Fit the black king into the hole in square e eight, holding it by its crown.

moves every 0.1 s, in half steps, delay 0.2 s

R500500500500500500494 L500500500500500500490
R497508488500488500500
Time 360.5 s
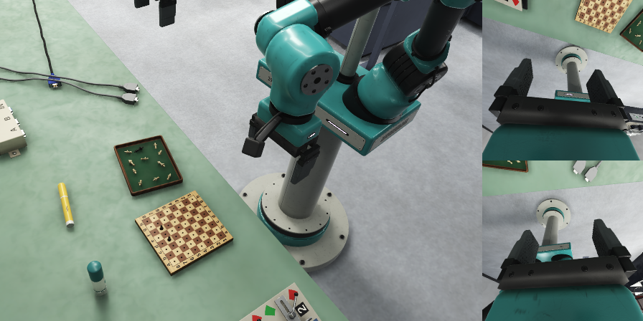C546 R462629489500600501432500573094 L533629377500600500432500573094

R492520467498466500488 L500500500500500500481
R489534443496442502500
R485544427495424505486 L500500500500500500488
R484552419495414505500
R486554419492410503486 L500500500500500500489
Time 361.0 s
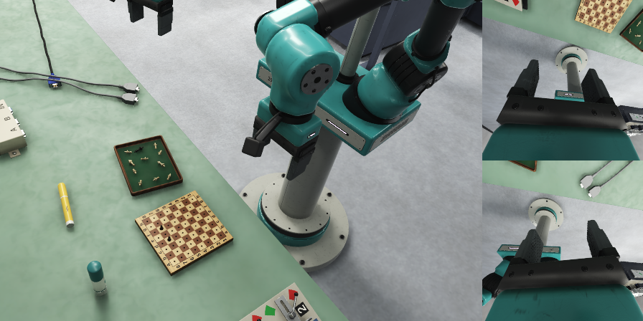C546 R460636479499600498409500542068 L533629377500600500432500573066

R489554423488410501500
R491556427486410500486 L500500500500500500489
R496556432488410497500
R499554438487410495486 L500500500500500500488
R499556444487410491500
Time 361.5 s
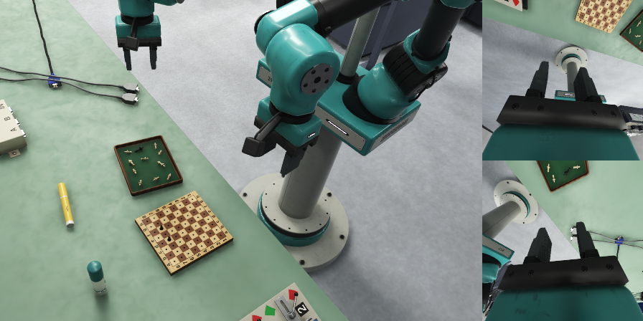C546 R458651458505599490408500460042 L533629377500600500432500573044

R500554452489412489487 L500500500500500500489
R503554459490410487500
R506556465490410485490 L500500500500500500489
R505556473492412485500
R504554481496412484500
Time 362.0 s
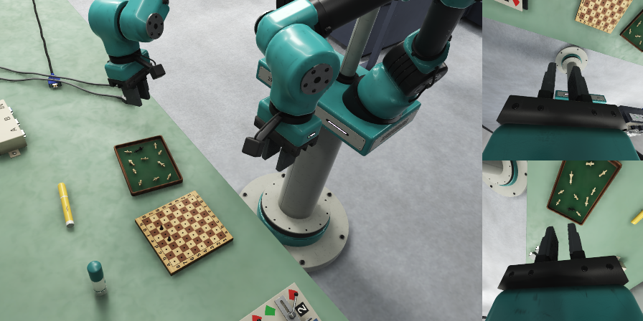C546 R459666446525596492469501405012 L533629377500600500432500573015

R503556490500410482500
R500558496504410481500
R496554502506416483500
R493548507508424485500
R495546505511448487500
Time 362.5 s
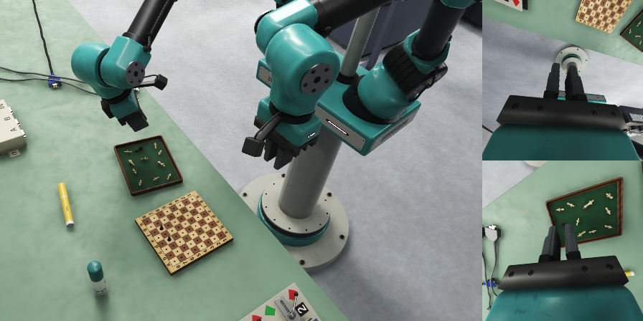C546 R459681444537591520548500412012 L533629377500600500432500573014

R500548500513478486500
R502538500509494489500
R502522500505500493500
R500508500
R500504500
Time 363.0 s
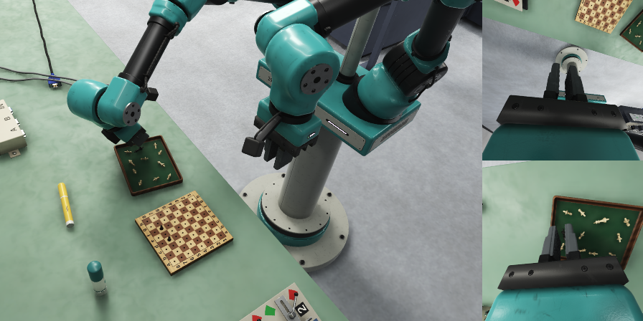C546 R458691444540584537568500426012 L533629377500600500432500573014

hold
hold
hold
R496514498
R494528499
R494532501
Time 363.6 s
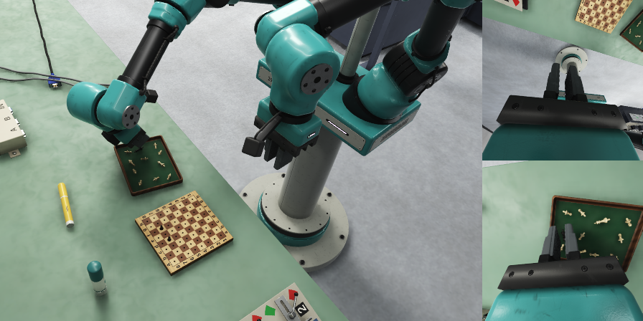C546 R458692444540584537568500426012 L533629377500600500432500573014

R498524500
R500516500
R500510500
hold
hold
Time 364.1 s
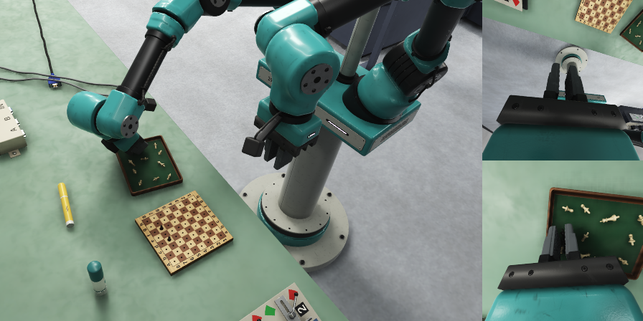C546 R457698444540584537568500426012 L533629377500600500432500573014

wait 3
R500502500500500500497
hold
R500502500500500500497
hold
hold
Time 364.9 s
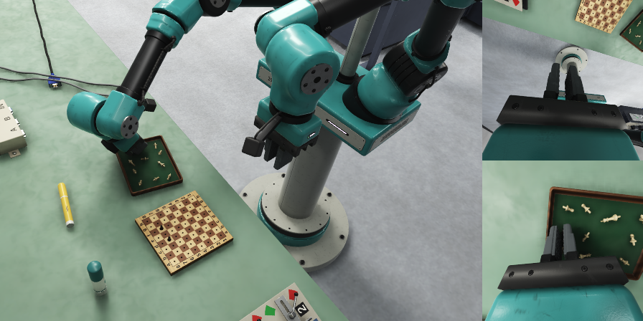C546 R457698444540584537568500426006 L533629377500600500432500573014

hold
hold
R502502500500500500509
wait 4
R500490500498500502509 L488516503500510504500
R502476498495502507500 L478532505499518510500
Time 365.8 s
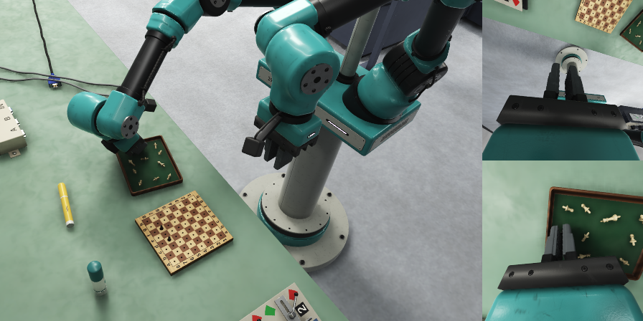C546 R457698444540584537568500426006 L533629377500600500432500573014

R507466491489512513500 L470544505498524514500
R514466480484522518500 L469548508496528515500
R522466465483540524509 L467556508496532517500
R527470455483556528500 L467560508496534519500
R530476448487564530500 L467566508496536521500
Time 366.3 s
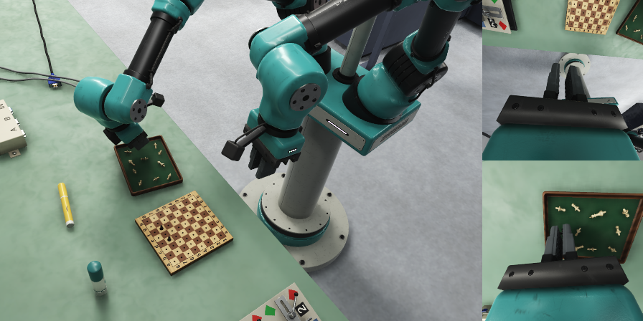C546 R460690440533592521554500416006 L525641378488599499451495587014

R530484446491566527500 L469570508496538521500
R531492442493566527500 L473574507496538521500
R529496442497566527500 L475578507496538521500
R529500442503566528500 L476576505496538521500
R527504442505568526500 L481578506496536521500
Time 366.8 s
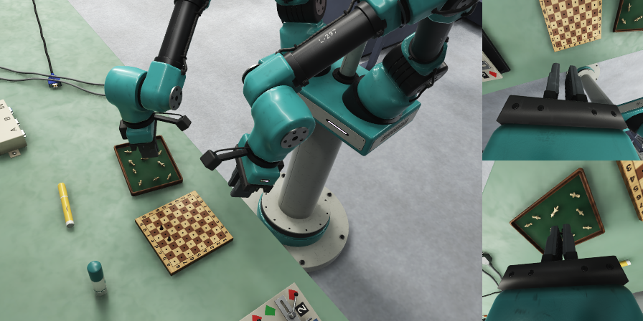C546 R469687425512599500496500400006 L517661380470595503486492599014

R527508440504568514500 L487576506496534519500
R525510441500570504500 L488572503496534519500
R524516443500566500500 L490568503496530517500
R520520451500558500500 L494560503496526515500
R516522462500546500500 L496552502497524512500
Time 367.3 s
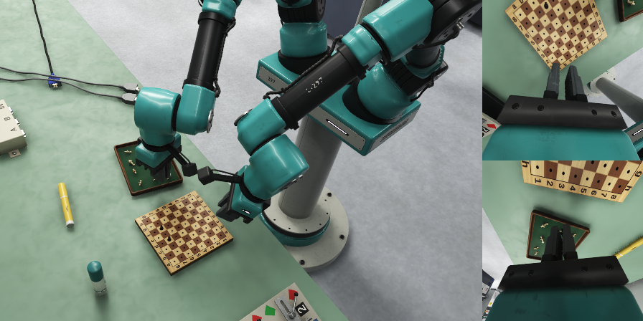C546 R476689409500600500437500422006 L513681382456589512518496598014

R511520475500530500500 L498542502499520510500
R504516485500514500500 L498530502499514506500
R503510492 L500520500498508504500
R502504498
hold
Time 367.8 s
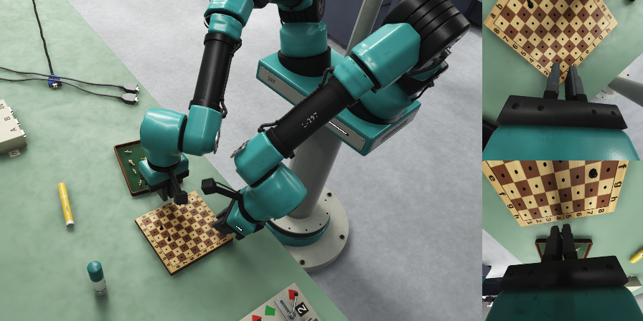C546 R478693403500600500420500440006 L512691382451586517534500594014

hold
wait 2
R498516496 L500510496500502500500
R495530491500502500500 L497520492
R499526490 L497522494
R503506492 L500514498
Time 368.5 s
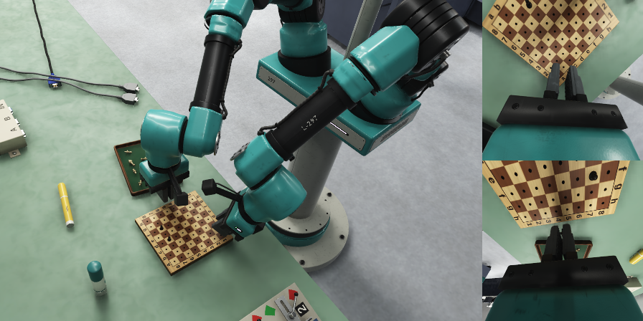C546 R478696402500600500420500440006 L512693382451586518535500594014

R505496493 L502508500
R505492493
R505488491496500496509 L500504500
R505488491493500495500
R505490491493500495500
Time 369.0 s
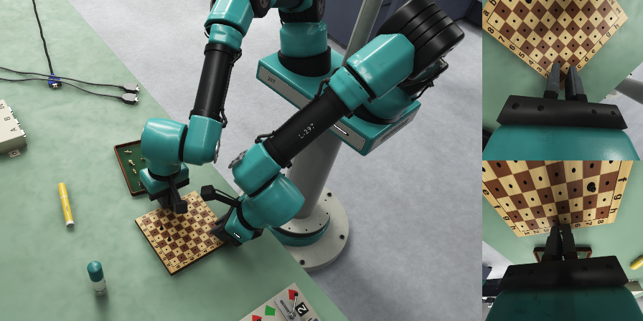C546 R479697400500600500420500440006 L512695381451586518535500594014

R507492491493498495500
R509494491491500495500
R507494489491500495500
R507496489493500493500
R507498491493500493500
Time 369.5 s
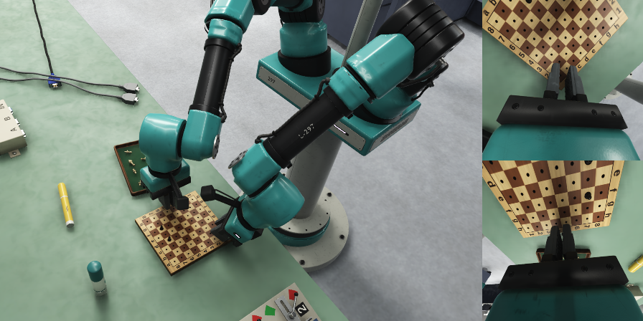C546 R481695397505600493420500440006 L512695381451586518535500594014

R505494495 L500494500
R502486496498502498500 L502484500
R499476488496508496500 L504470500
R495470474491516495500 L508460497
R492472451487524493500 L513450494
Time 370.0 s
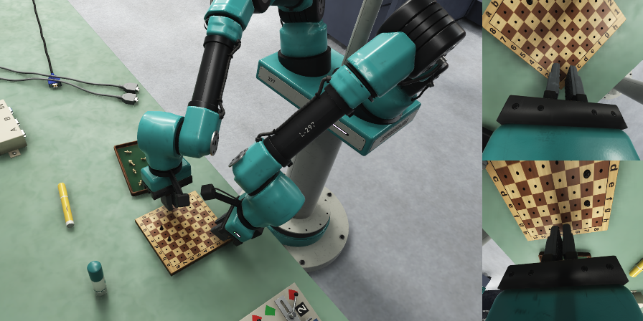C546 R482692395509599488419500441006 L512693381451586518535500594014

R492478430485526492500 L521446491
R491490423485528492500 L529446489
R489502425485528494500 L535446486
R491514443487522495500 L539450485
R494516464490516497500 L539456485
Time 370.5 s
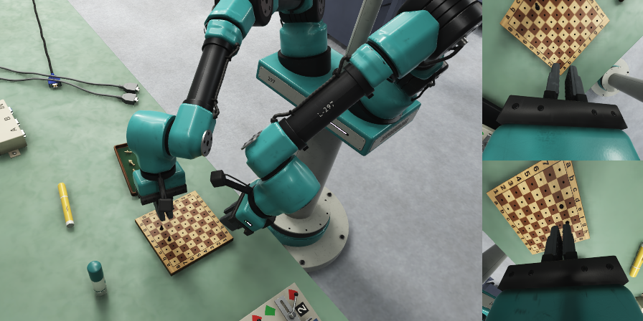C546 R480687380511596474408500461006 L518679379451586518535501594014

R496514484494510499500 L531468488
R499510494 L521480491
L509490495
hold
L500500500
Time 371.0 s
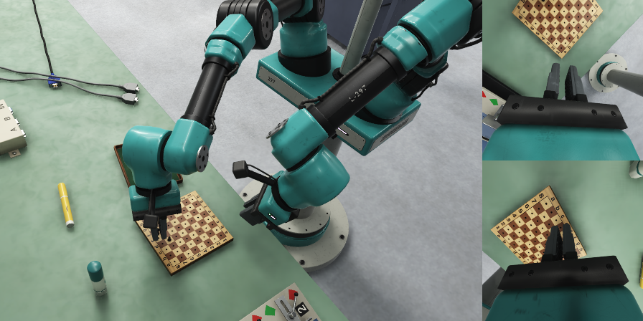C546 R479690373510594467404500471006 L526670376451586518535500594014

hold
hold
R498506500502500486507
R498508498503500473500
R500508500501500478500
R502502500501500490500
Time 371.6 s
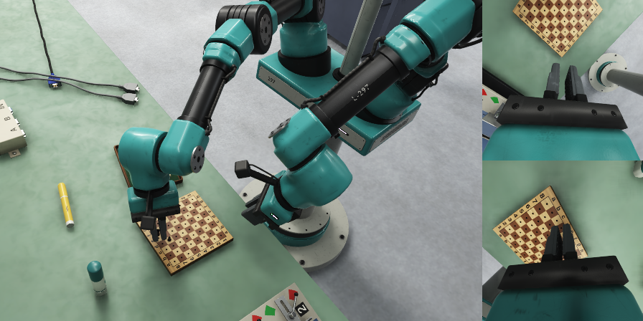C546 R479691373519593469405510471006 L526670376451586518535500594014

R500502500502500496507
hold
hold
hold
hold
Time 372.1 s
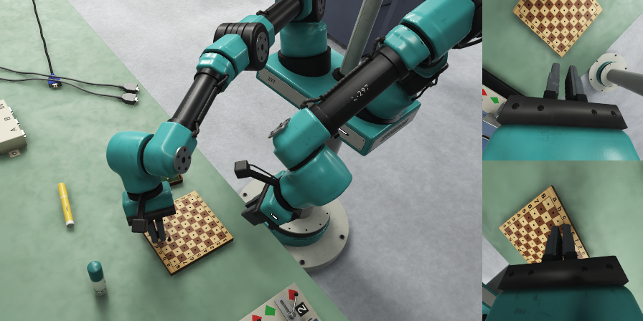C546 R479692373524592469405515472005 L526670376451586518535500594014

R500502500
R500504500
R500506500
R500506500
R500508500
R500508500
R500508500
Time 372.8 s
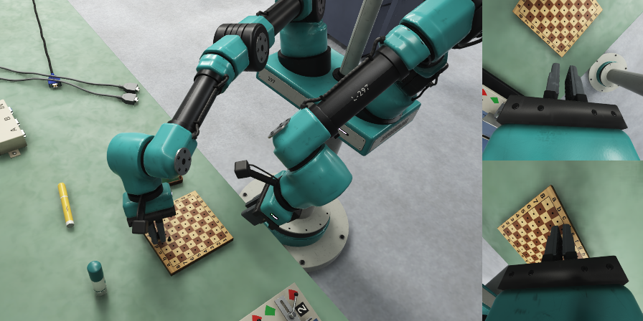C546 R479693373524592469405515472005 L526670376451586518535500594014

R500508500
hold
R500506500
hold
hold
hold
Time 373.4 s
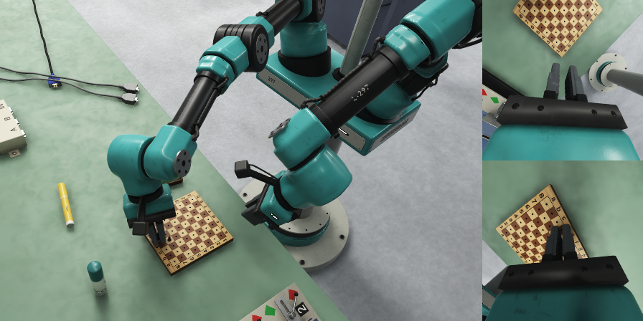C546 R479694373524592469405515472005 L526670376451586518535500594014

R500502500
R500500500500500500510
R500500500500500500508
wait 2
R500496500
R500484500
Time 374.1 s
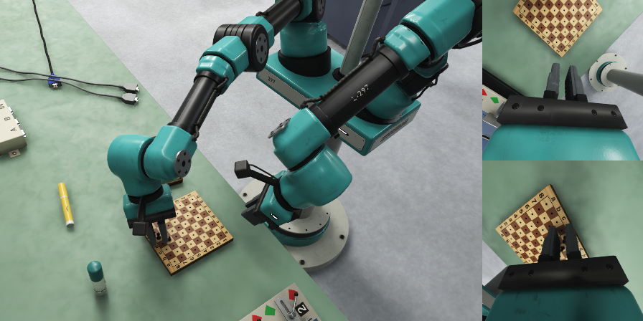C546 R479694373524592469405515472013 L526670376451586518535500594014

R500468500498500500515
R502446504
R505428509500500500527
R506414513
R506414519502500500517
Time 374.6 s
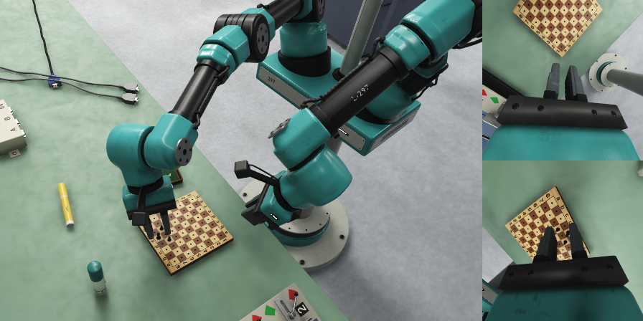C546 R479683374523592469405514471033 L526670376451586518535500594014

R508430519
R510448517
R505474509
R500490504
hold
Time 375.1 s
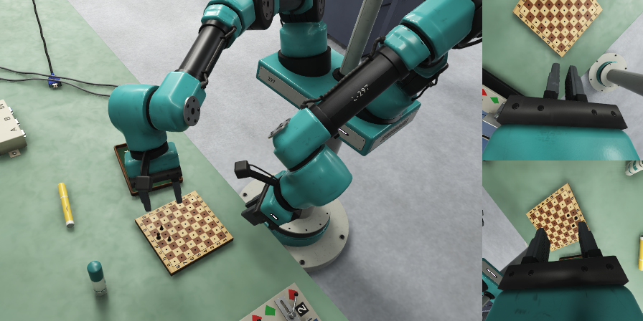C546 R481666378523592469405515472050 L526670376451586518535500594014

hold
hold
hold
hold
hold
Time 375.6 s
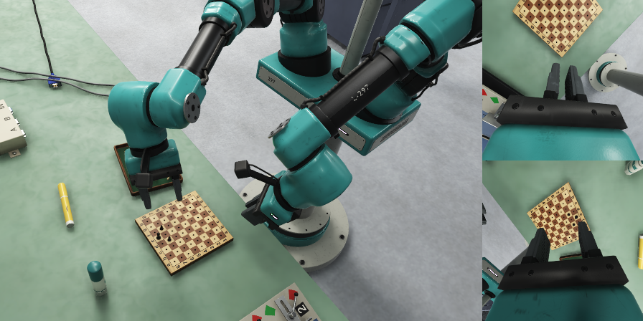C546 R481666378524592469405515472050 L526670376451586518535500594014

hold
hold
hold
hold
hold
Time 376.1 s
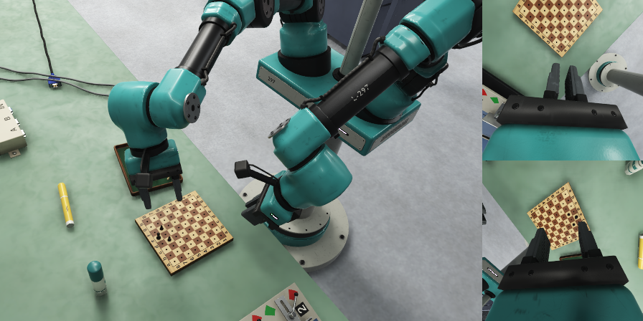C546 R481666378524592469405515472050 L526670376451586518535500594014

done
